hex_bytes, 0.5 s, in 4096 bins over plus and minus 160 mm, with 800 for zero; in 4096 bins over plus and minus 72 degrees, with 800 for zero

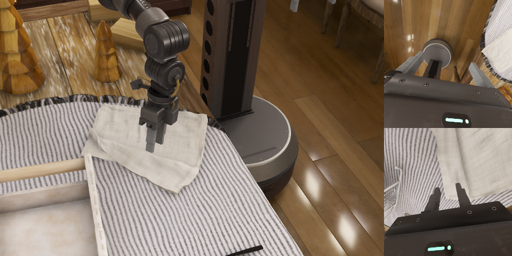R -63 937 949, -11 97 -19, 45 22 86, 37. L 345 686 1238, 0 100 0, -92 0 -40, 110. Camera 1037, 2 68 73, 100 -3 0

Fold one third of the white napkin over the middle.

4B06EF8B177784287EA9A801800800800800800000
